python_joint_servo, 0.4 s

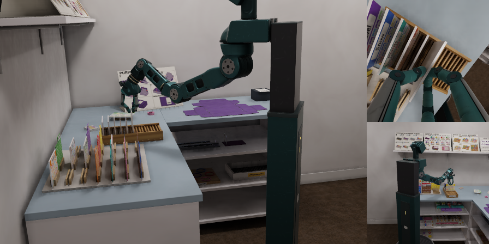R joints 21 59 63 26 -89 130, 680 -191 154, 11 -14 -98, -84 -54 -1, 0, tips 0 -12 152, 5 3 151, -6 3 150. Torso joints 579. Base. Camera -312 1524 603, 37 -89 -26, -93 -37 -4
arm.servo_j([0.365, 1.038, 1.094, 0.461, -1.546, 2.276])
arm.gripper.move(0.000)
arm.move_thumb(0.000, -0.012, 0.152)
arm.move_index(0.005, 0.003, 0.151)
arm.move_middle(-0.006, 0.003, 0.150)
torso.move(0.579)
base.move(0.000, 0.000, 0.000)

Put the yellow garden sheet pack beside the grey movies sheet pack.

arm.servo_j([0.366, 0.995, 1.077, 0.464, -1.492, 2.247])
arm.gripper.move(0.028)
arm.move_thumb(0.000, 0.016, 0.134)
arm.move_index(-0.023, -0.014, 0.124)
arm.move_middle(0.021, -0.013, 0.126)
